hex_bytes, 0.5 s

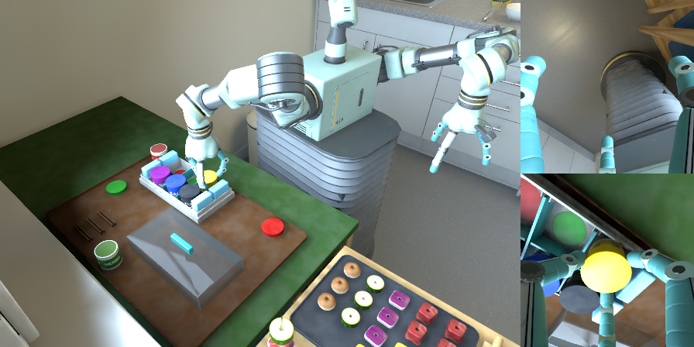R -168 697 842, 1 100 2, 81 0 -59, 53, tips 0 -35 146, 30 17 146, -30 17 146. L 486 602 798, 0 100 0, -77 0 -64, 142, tips 0 82 147, 71 -41 147, -71 -41 147. Base. Camera 1547, -1 63 77, 100 2 0

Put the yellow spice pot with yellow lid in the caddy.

80480781F80B7EB7FEBB3800800800800800800800800800800800800800800800000800800800800800800800800800800800800
